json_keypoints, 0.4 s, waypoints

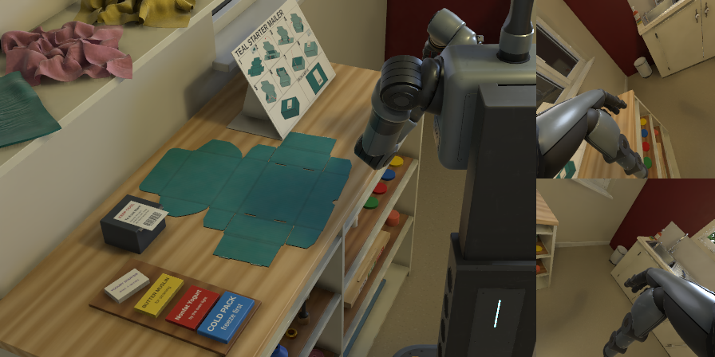R 437 -420 234, 0 0 -100, 100 0 0, 96, tips 17 -13 122, 29 106 123, 6 107 125, -18 107 121. L 457 80 211, 0 0 -100, -100 0 0, 96, tips 17 13 122, 29 -106 123, 6 -107 125, -18 -107 121. Base. Camera -1405 386 1248, 80 8 -60, 6 -100 -5
{"right": {"points": [436.9, -420.6, 354.4, 379.0, -420.4, 234.4, 495.0, -420.3, 234.5], "thumb": [16.8, -12.7, 121.9], "index": [29.1, 106.0, 123.5], "middle": [5.6, 107.0, 124.6], "ring": [-18.0, 106.8, 121.1]}, "left": {"points": [457.3, 80.2, 330.8, 399.3, 80.3, 210.8, 515.3, 80.4, 210.8], "thumb": [16.9, 12.6, 122.0], "index": [29.1, -106.0, 123.5], "middle": [5.6, -106.9, 124.6], "ring": [-18.0, -107.0, 121.0]}, "base": [0.0, 0.0, 0.000]}

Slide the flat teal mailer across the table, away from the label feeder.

{"right": {"points": [438.5, -418.9, 354.6, 380.5, -418.9, 234.6, 496.5, -418.8, 234.6]}, "left": {"points": [457.9, 81.6, 330.2, 399.9, 81.6, 210.2, 515.9, 81.7, 210.2]}, "base": [-8.6, -0.7, 0.151]}
